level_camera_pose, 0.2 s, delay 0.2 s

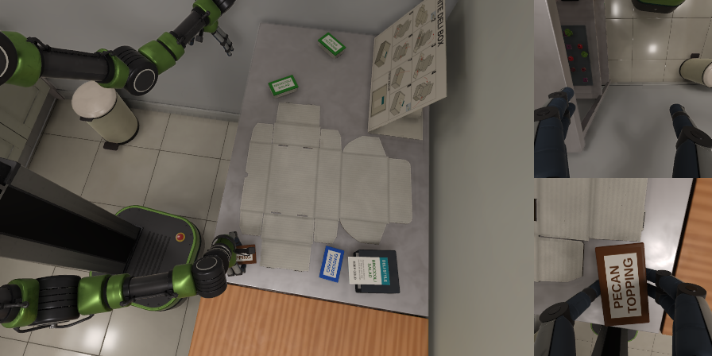R -105 1043 124, 23 97 2, 8 0 -100, 48, tips 0 -32 145, 12 33 147, -12 33 146. L -222 978 855, 0 100 0, -97 0 26, 126, tips 0 75 145, 12 -74 147, -12 -74 147. Base. Camera 1084, -2 94 34, 100 2 0
R474761281523597502508500400048t500500500i500500500m500500500 L445744464500600500403500526126t500500500i500500500m500500500 B500500500

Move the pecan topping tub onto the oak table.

R473758258523597498490500400033t500511498i500491498m500490498
